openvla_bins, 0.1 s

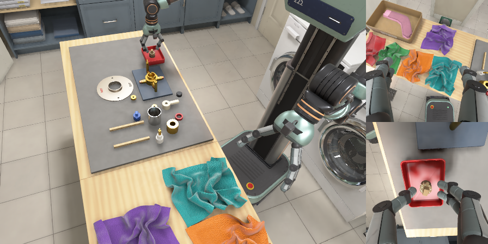R -165 -394 1393, -8 62 78, -93 23 -28, 41, tips 0 -29 146, 12 28 147, -12 28 147. L 199 101 649, -51 77 38, -62 -64 46, 126, tips 0 75 145, 12 -74 147, -12 -74 147. Base. Camera 933, 7 -62 -78

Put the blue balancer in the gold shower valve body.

128 133 116 128 129 130 83 128 128 128 128 128 128 128 128 128 128 128 128 128 128 128 255 128 128 128 128 128 128 128 128 128 128 128 128
